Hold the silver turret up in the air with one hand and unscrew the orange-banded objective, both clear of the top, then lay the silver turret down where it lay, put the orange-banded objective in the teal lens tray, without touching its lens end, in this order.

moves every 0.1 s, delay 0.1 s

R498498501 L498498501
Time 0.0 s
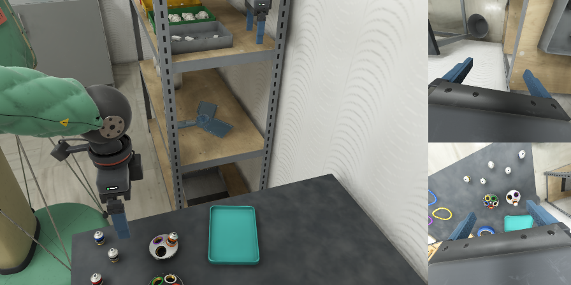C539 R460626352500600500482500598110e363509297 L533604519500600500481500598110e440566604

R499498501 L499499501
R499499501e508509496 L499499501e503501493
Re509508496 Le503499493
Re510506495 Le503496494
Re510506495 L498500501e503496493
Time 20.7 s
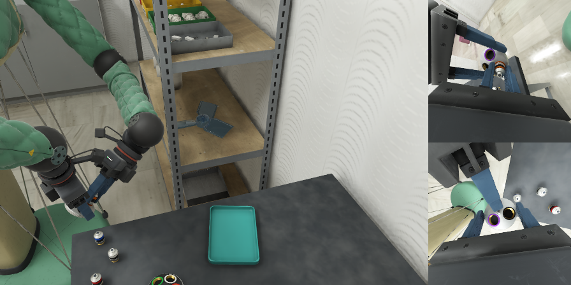C539 R423656381505598521566513426070e379511292 L426655384439558446500568573022e406634528

L501497502529473525500
L500497502523478520500
L500497502514487512500
hold
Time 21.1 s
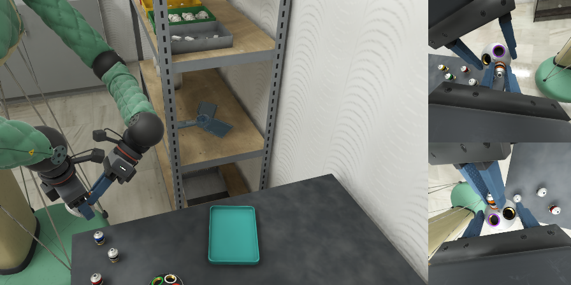C539 R423656381505598522566513426070e379511292 L426655384439558446460536584022e404635528

hold
hold
L499498501500500500500
hold
L499498501
hold
L499498501500500500500
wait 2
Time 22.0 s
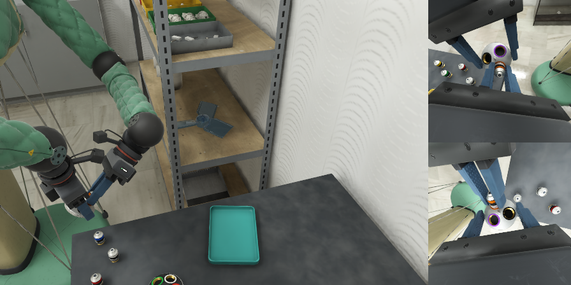C539 R423656380505598521566513426070e380511292 L426655384439558446457533584022e404635528

hold
L500498502498502498511
L501497502493505495500
L501497502483515486500
L499498501473525477500
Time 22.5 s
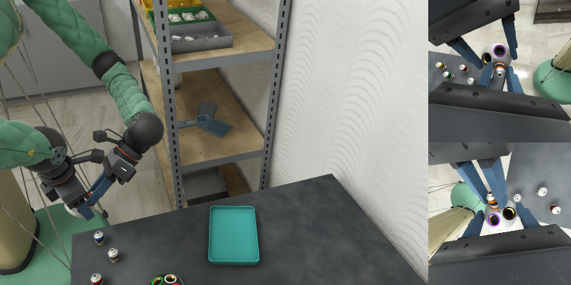C539 R423656380505598521566513426070e379511292 L426655384439557446461538584033e404635528

L498499501469529473500
L498499501468530472500
L499499501467531472500
L499498501467530473500
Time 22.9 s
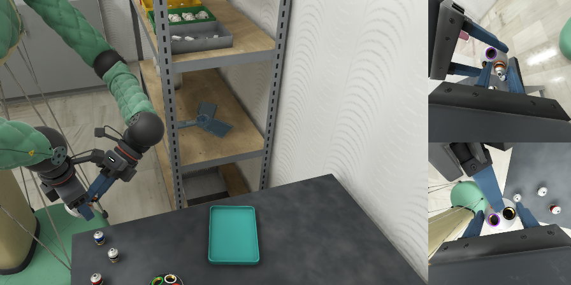C539 R423656380505598521566513426070e380511292 L426655385439558446523578558033e406634528

L499499501467529473500
L498499500467530471500
L498499500467531471500
L499498500467530472500e507494496
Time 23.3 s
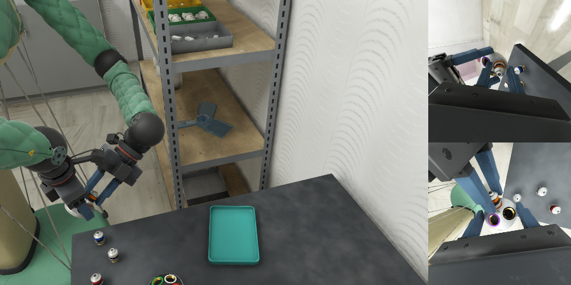C539 R423656380505598521566513426070e379511292 L426655384439557446569572498033e406634529

L499499501468530473500
L499499501468530472500
L498498501467530472500
L498498501467530472500
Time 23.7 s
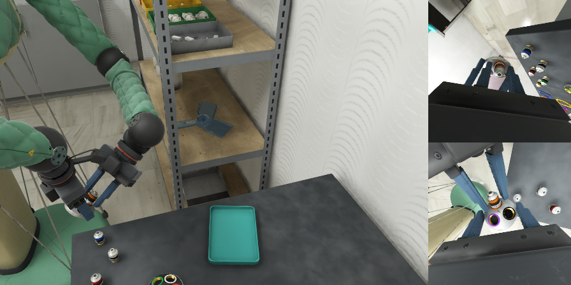C539 R423656380505598521566513426070e379511292 L426655384438557446578532446033e408632529

L499498501467530472500
L499499500467530472500
L499499501467530472500
L498499501467530472500
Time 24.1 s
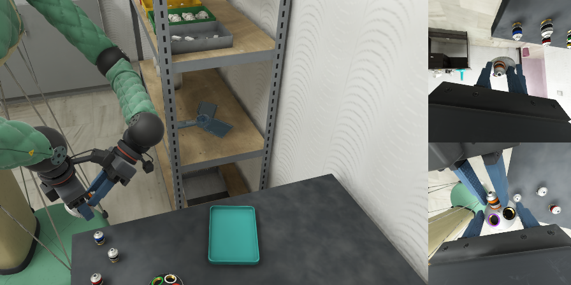C539 R423656380505598521566513426070e380511292 L426655384439557446545469416033e408632530

L499499501467530472500
L499498500469529473500e505495495
L499498500476522480500
L498499501485513488483
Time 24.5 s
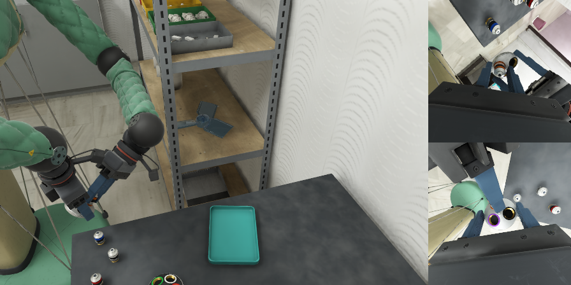C539 R423656380505598521566513426070e380511292 L426655384439558446481423439033e409631530

L498499501
L499498501500500500500
L499498500510491508500
L499499500519482516500
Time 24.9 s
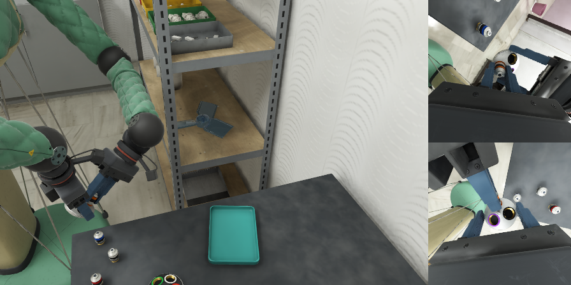C539 R423656380505598521566513426070e380511292 L426655384438557446472420447023e409632530

L499499501527475522500
L499498501531472526490
L499498501532470527500e501498494
L499498501532470528500
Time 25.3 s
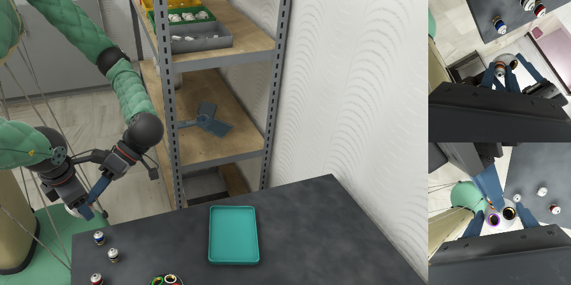C539 R423656380505598521566513426070e380511292 L426655384439557446525449418022e408632530

L499499501532470527500
L499499500533470528500
L499498501533470528500
L499498501532471527500e502498494
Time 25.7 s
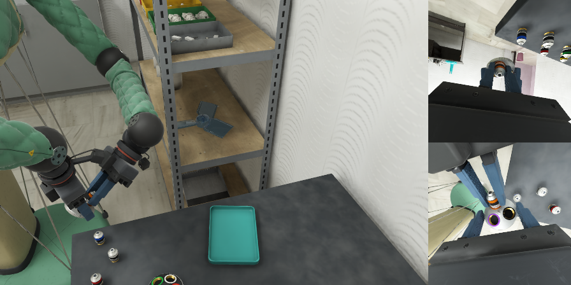C539 R423656380505598521566513426070e379511292 L426655384439557446567501426022e407633529

L499498501533470528500
L499499501533469528500
L499499501532470527500
L499499501533470528500
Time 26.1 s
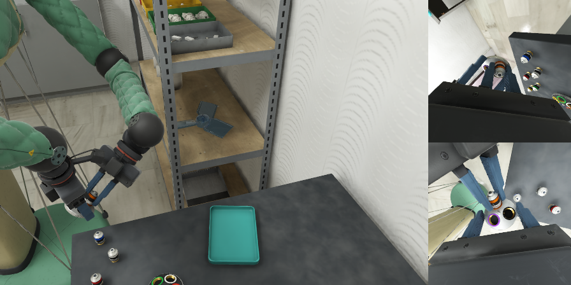C539 R423656380505598521566513426070e380511292 L426655384439557446577558474022e407633529

L499498501532470527500
L499498501533470528500
L500497502532470528500e501498494
L500497502533469528500
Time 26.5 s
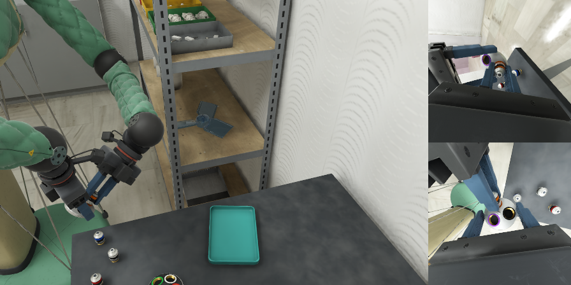C539 R423656380505598521566513426070e380511292 L426655384439557446543582538022e406634528

L500497502532470527500
L500497502532471527500
L500497502529473525500
L500497502523478520500
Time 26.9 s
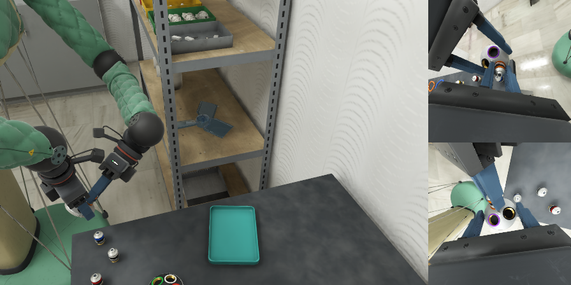C539 R423656381505598522566513426070e380511292 L426655384439558446478553582022e404635528

L500497502513487512500
hold
hold
hold
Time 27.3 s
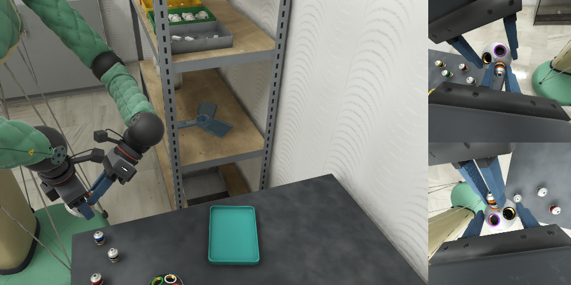C539 R423656381505598522566513426070e379511292 L426655385439557446457534584022e404635528

L499498501500500500500
hold
L499498501
hold
L499498501500500500500
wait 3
L500498502498502498511
L500497502494505495500
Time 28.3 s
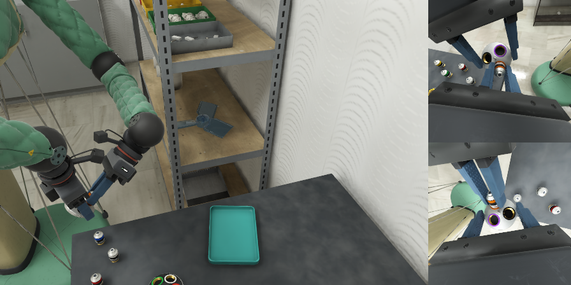C539 R423656381505598521566513426070e379511292 L426655384438557446458535584022e404635527

L500497502483515486500
L500497501473525477500
L500498501468530472500
L499498501467530472500
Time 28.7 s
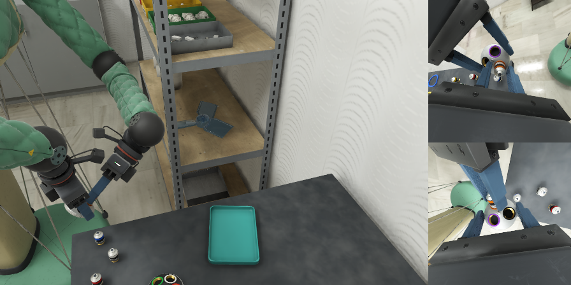C539 R423656380505598521566513426070e379511292 L426655384439557446492563577033e404635528

L498499501467530472500
L499499501467530472500
L499498501467530472500
L498498501467530472500
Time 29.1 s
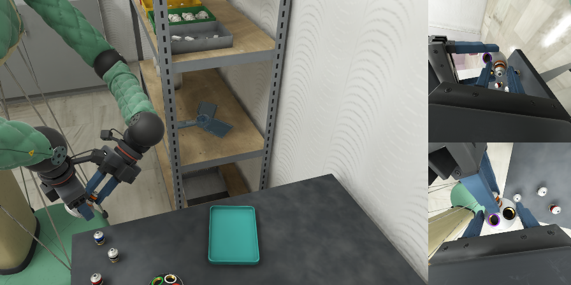C539 R423656380505598521566513426070e379511292 L426655384439557446549582531033e405634528

L498499501467531472500
L499499501467531472500e507494496
L499499500467530472500
L499499501467530471500
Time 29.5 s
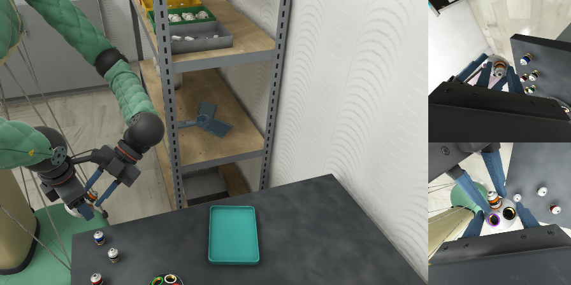C539 R423656380505598521566513426070e379511292 L426655384438557446578553467033e407633529

L498498501467530472500
L499498501467530472500
L499499500467530472500
L499499500468530472500
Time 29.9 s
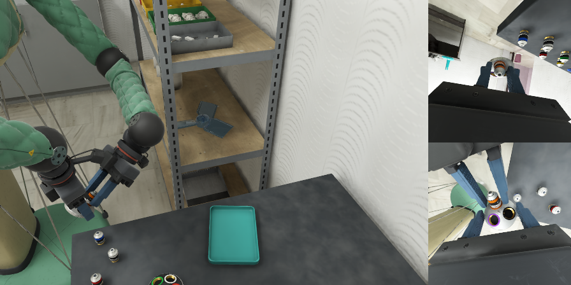C539 R423656380505598521566513426070e380511292 L426655384439557446562492422033e408633530

L498498500467530472500
L498498501467530472500
L499499501467530472500e504496497
L499499501469528473500
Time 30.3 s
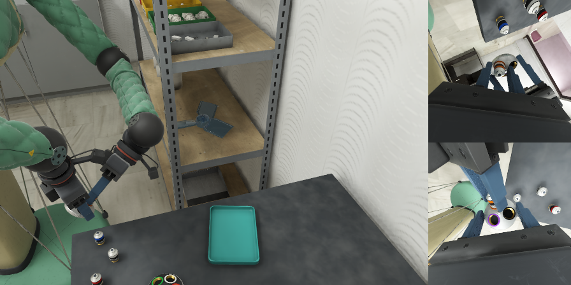C539 R423656380505598521566513426070e380511292 L426655384439557446501432427033e409632530

L499499501477521480500
L498499501486513488483
L498498500493506494500
L499498500500500500500
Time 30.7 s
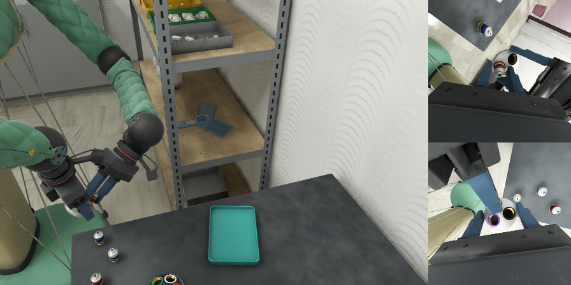C539 R423656380505598521566513426070e380511292 L426655384439558446472420447033e409632530

L499498501510491509500
L499499501519482516500
L499499501526476522500
L499498501531472526500
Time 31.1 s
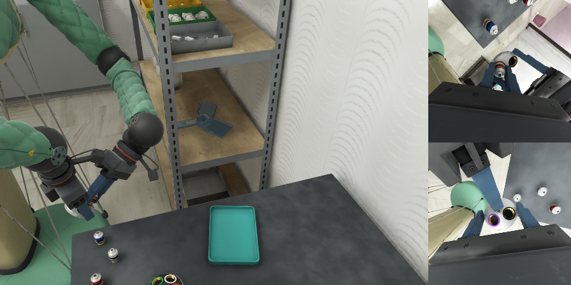C539 R423656380505598521566513426070e380511292 L426655384439558446495429430022e409632530

L499498501533470528490e501498494
L499498501533469528500
L499499501533469528500
L499499501533470528500
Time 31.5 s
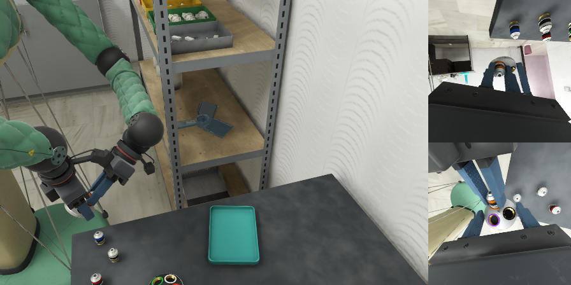C539 R423656380505598521566513426070e380511292 L426655384439558446551477417022e408632530

L499498501533470528500
L499498501533470528500e501498494
L499498501532470528500
L499499501532470528500
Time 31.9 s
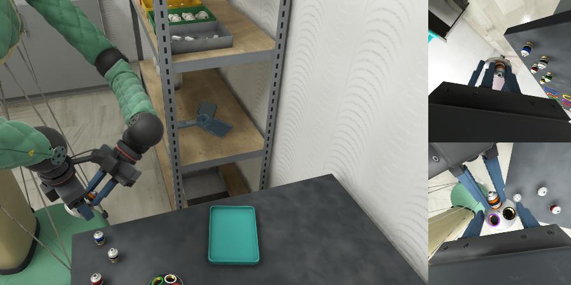C539 R423656380504598521566513426070e380511292 L426655384439558446579539453022e407633529

L499499501532470528500
L499498501533470528500
L499498501533470528500
L499498501532470528500e501498494
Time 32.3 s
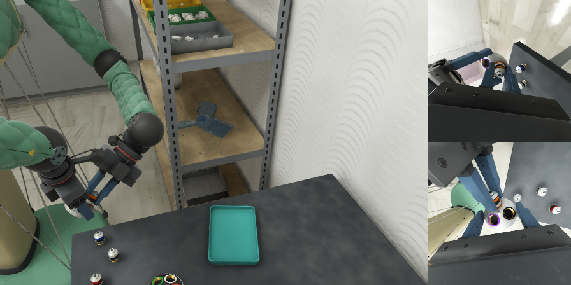C539 R423656380505598521566513426070e379511292 L426655384439558446560578516022e406634529

L500498501532470528500
L500497502532470527500
L500497502533470528500
L500497502532470528500
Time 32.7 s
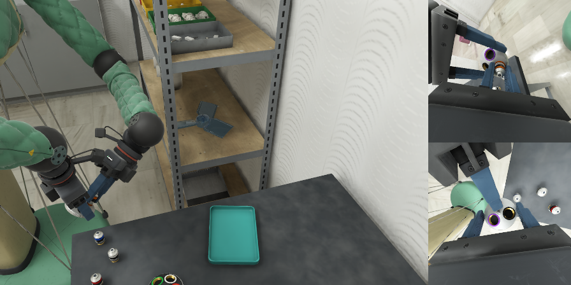C539 R423656381505598521566513426070e379511292 L426655384439558446507572569022e405634528

L500497502529473524500
L500497502523478520500
L500497501513487512500
hold
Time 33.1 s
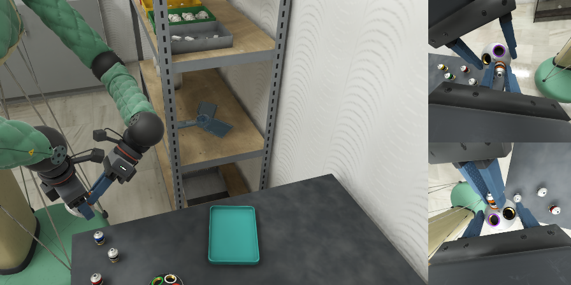C539 R423656381505598521566513426070e379511292 L426655385439557446459536584022e404635528

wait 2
L499498501500500500500
hold
L499498501
hold
L499498501499501499511
L500497502497502498500
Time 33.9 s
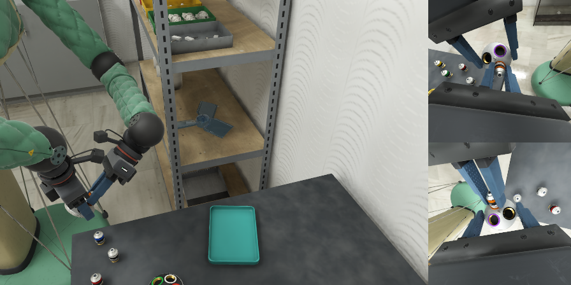C539 R423656380505598521566513426070e379511292 L426655384438557446457534584022e403636527

L501497502492507493500
L500498501481518483500
L499499500471527475500
L498499501468529473500
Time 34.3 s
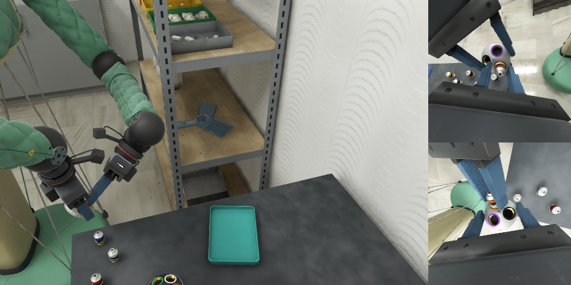C539 R423656380504598521566513426070e379511292 L426655384439557446488561578033e404635528

L498499501466530472500
L499498501467530472500
L499499501468530472500
L499499501467530472500
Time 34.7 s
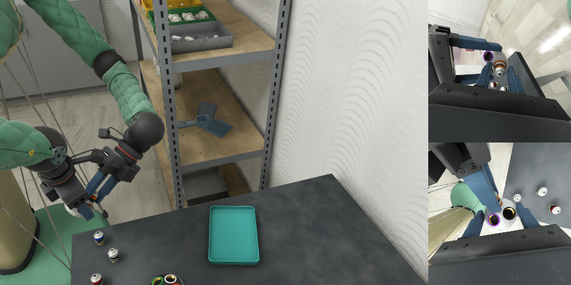C539 R423656380505598521566513426070e379511292 L426655385439557446540582541033e405634528

L498499501467531472500
L498498501467530472500e507494496
L499498500467530472500
L499499501467530471500
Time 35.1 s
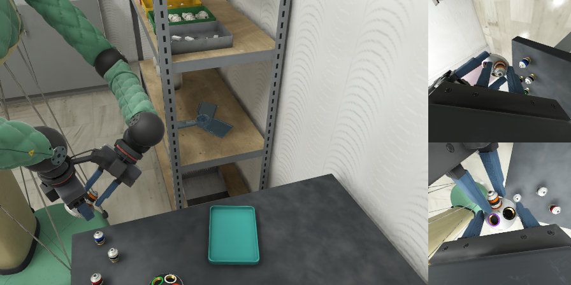C539 R423656380505598521566513426070e379511292 L426655385438557446578555469033e407633529

L498499500467530472500
L499499501468530472500
L499498501468530472500
L499498501467530472500
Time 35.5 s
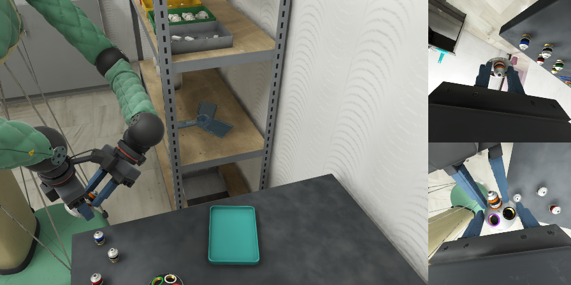C539 R423656380505598521566513426070e379511292 L426655384439558446568504427033e407633529

L498499500467530472500
L498499500467530472500
L499498501467530472500
L499498501467530472500
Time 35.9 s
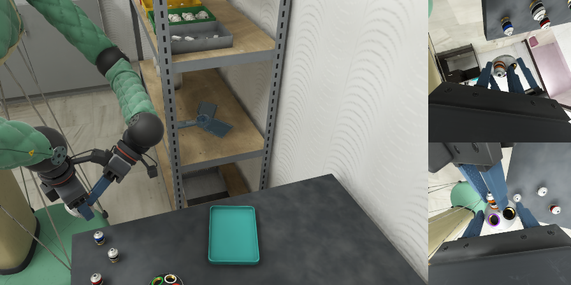C539 R423656380505598521566513426070e379511292 L426655384439557446520445419033e408632530

L499499501470527475500e505496496
L498499501479519483500
L499499501488511489483
hold
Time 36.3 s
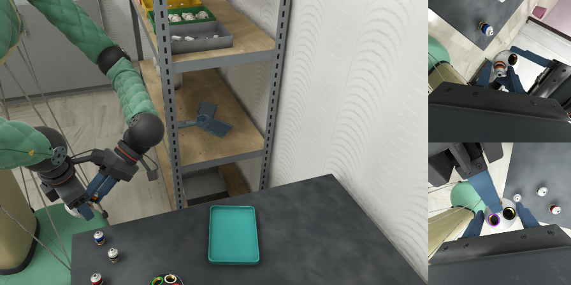C539 R423656380505598521566513426070e379511292 L426655384438557446474420445033e409631530

L499498500503497502500
L498498500513488511500
L498498501521480519500
L499498501528474524500
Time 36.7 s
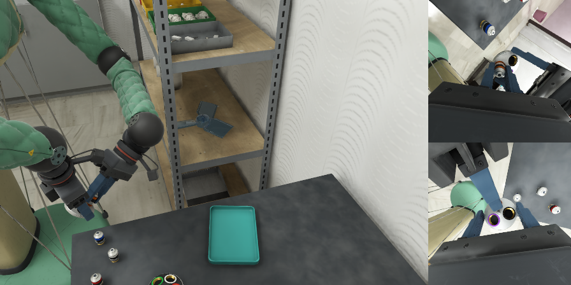C539 R423656380505598521566513426070e379511292 L426655384439558446487425435023e409631530

L499499501531471526500
L499498500532470527490
L498498501533470529500
L499498500533470529500e501498493
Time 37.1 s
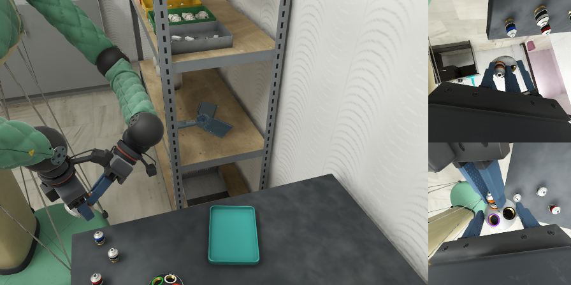C539 R423656380505598521566513426070e379511292 L426655384439558446543466416022e408632530

L499498500533469528500
L499498501532470527500
L498498501532469528500
L498498500532469527500
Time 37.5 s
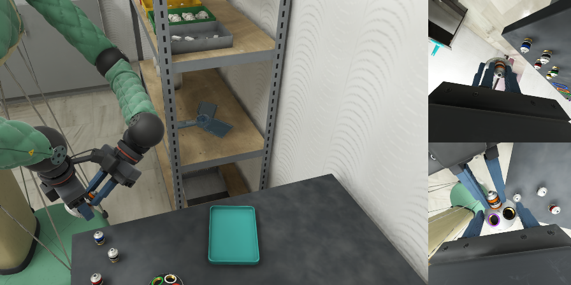C539 R423656380505598521566513426070e380511292 L426655384438557446577529443022e408633529

L499498500533470527500
L499499500533470528500
L499499501532470528500e499499494
L499498501532469528500
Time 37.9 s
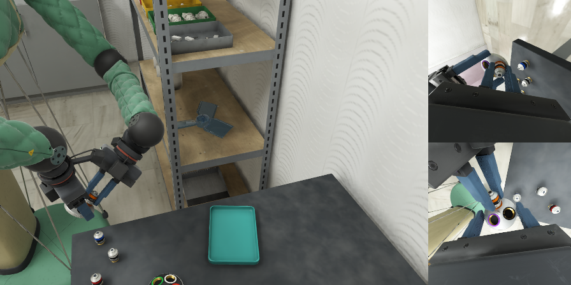C539 R423656380504598521566513426070e379511292 L426655384438557446567574503022e406634528

L500498501533469528500
L500498502533470528500
L500497502533470528500
L500497502533469528500
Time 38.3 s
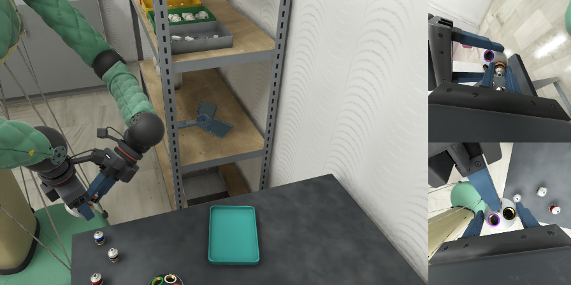C539 R423656381505598521566513426070e379511292 L426655385438557446518577562022e405634528

L500497502531471526500
L500498502527474523500e501499494
L500498501521480518500
L500498501511490509500
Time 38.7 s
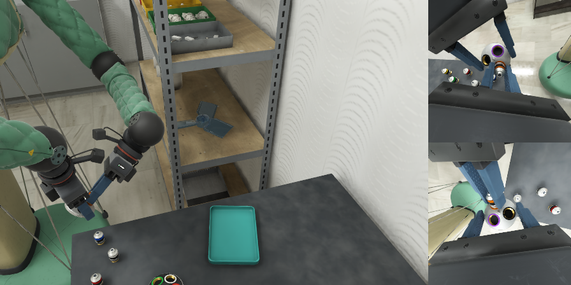C539 R423656381505598521566513426070e379511292 L426655385439558446461538584022e404635527

hold
L500497502
hold
L500497502499501499511
L500498501497502498500
L500498501491508493500
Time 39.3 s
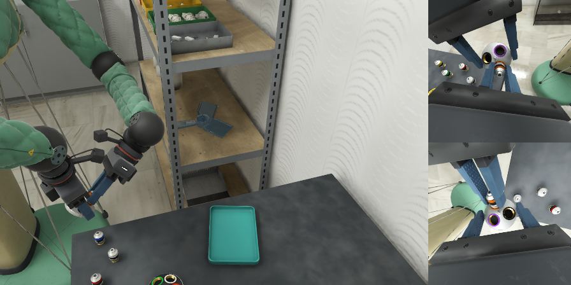C539 R423656381505598522566513426070e379511292 L426655385439558446458534584022e404635527

L499499501479519482500
L499499501470528474500
L498499501466531471500
L498498500465532471500
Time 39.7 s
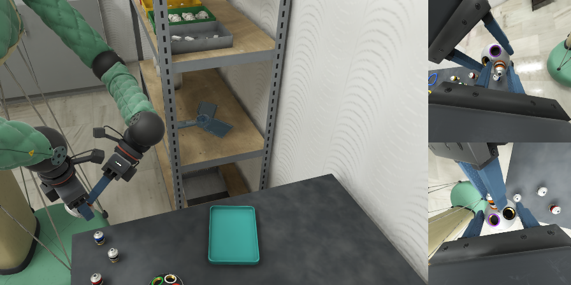C539 R423656380505598521566513426070e379511292 L427655385439558446490562578033e404635528

L498498501466532471500
L499498501466531471500
L499499501465531471500
L499499501465532470500e507495497
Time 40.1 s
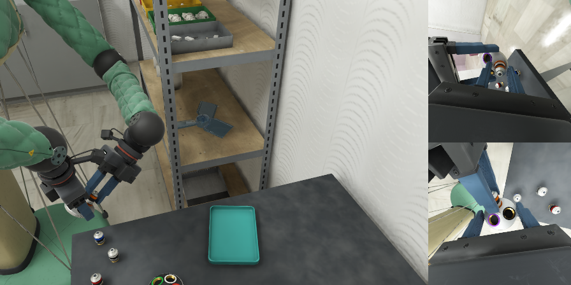C539 R423656380505598521566513426070e379511292 L426655385439557446550581529033e405634528

L499499500466532470500
L499499500465532470500
L498498501466531471500
L498499501465532470500
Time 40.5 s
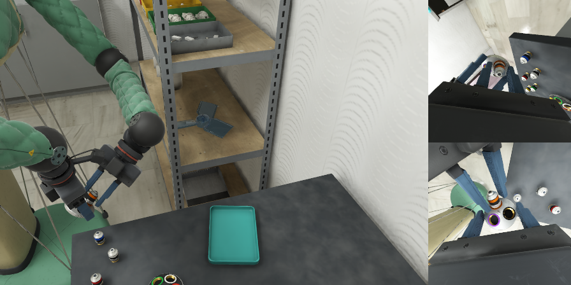C539 R423656380505598521566513426070e379511292 L426655384439557446579548462033e407633529

L498498501466532471500
L499498501465532470500
L499499500465531471500
L499499500466531471500
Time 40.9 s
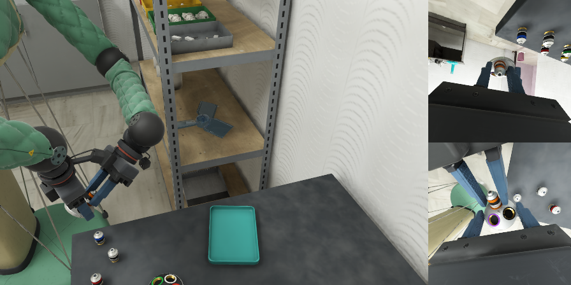C539 R423656380505598521566513426070e380511292 L426655384439557446556484419033e408633530

L498498501465532470500e505494496
L499498501465532470500
L499499501466531471500
L498499500469528474500
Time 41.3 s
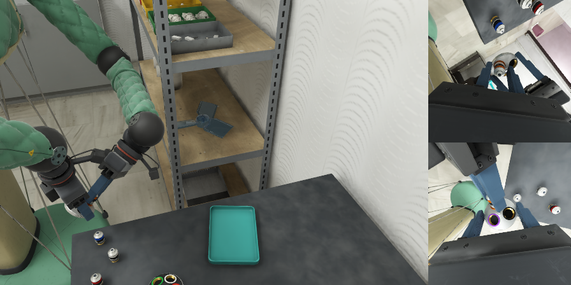C539 R423656380505598521566513426070e379511292 L426655384439557446498430428033e409631530

L498499501478520481500
L499499501487512489483
hold
L499498500503497502500
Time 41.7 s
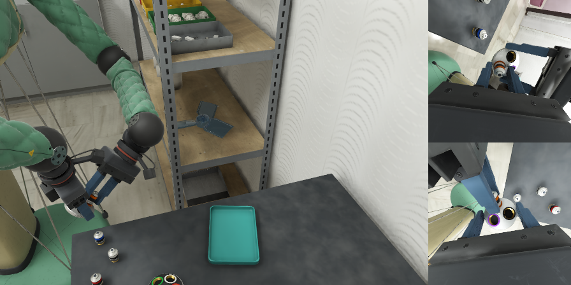C539 R423656380505598521566513426070e379511292 L426655384439557446458418461033e409631530

L498498500513487511500
L498498501523479519500
L498499501530473525500
L499499500533470528500e502498494
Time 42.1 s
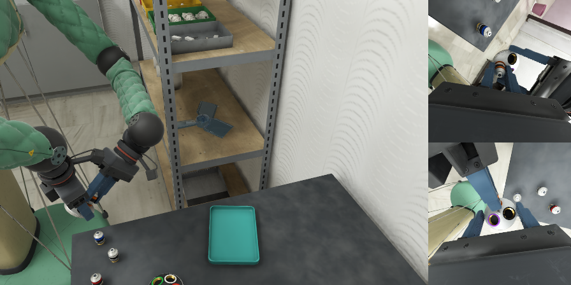C539 R423656380504598521566513426070e379511292 L426655384439558446477422442022e408632530

L499499501534468529490
L499498501534468529500
L498498501534468529500
L498498500534468529500
